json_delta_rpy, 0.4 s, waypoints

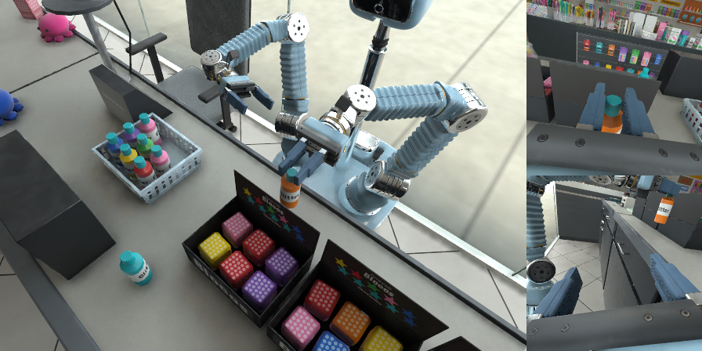R 308 -170 957, 17 98 -7, 93 -13 36, 94. L 516 114 1086, 100 3 -8, 3 -100 0, 27. Camera 833 324 1561, -46 -41 -79, -67 75 0

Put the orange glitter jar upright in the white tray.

{"right": {"position": {"x": 0.2, "y": -0.2, "z": 0.0}, "rotation": {"roll": 0.0, "pitch": 0.0, "yaw": 0.1}}, "left": {"position": {"x": 2.4, "y": -152.4, "z": 15.2}, "rotation": {"roll": -0.1, "pitch": -0.5, "yaw": -9.9}, "grip": 0.00}}
